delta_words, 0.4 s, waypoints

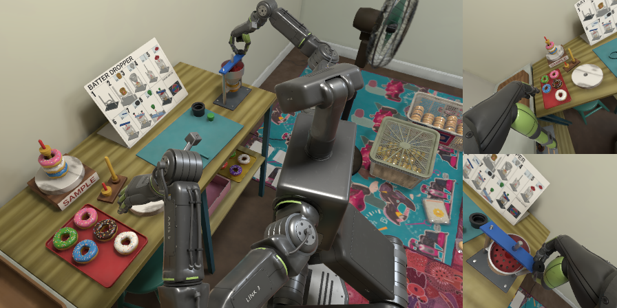R 26 789 1318, 0 100 0, -93 0 38, 19, tips 13 28 124, 24 59 125, 5 65 125, -10 40 60, -21 39 55. L -194 676 452, 0 100 0, 95 0 -30, 96, tips 15 12 123, 21 -106 124, 4 -106 125, -13 -107 122, -28 -104 102. Base. Camera 1791, -1 74 67, 100 1 0

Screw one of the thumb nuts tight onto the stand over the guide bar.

R right 1 away 2 cw 13 close 15t507539481i497483492m500479490r500501498l500501497 L right 0 B500500500
